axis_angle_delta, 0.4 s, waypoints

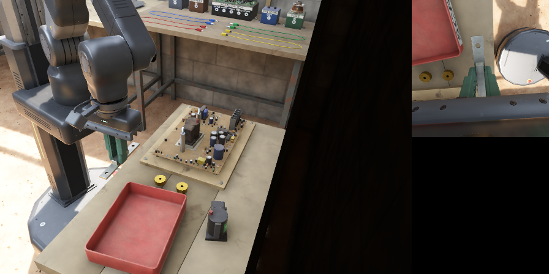R 478 -178 925, 0 0 -100, -97 -25 0, 13. Camera 922 -502 1375, -44 67 -59, 81 59 6

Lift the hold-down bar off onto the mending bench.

position: -0.2 -0.7 -5.9; rotation: -0.96 -0.28 -0.03 0.3; gripper: 0.0
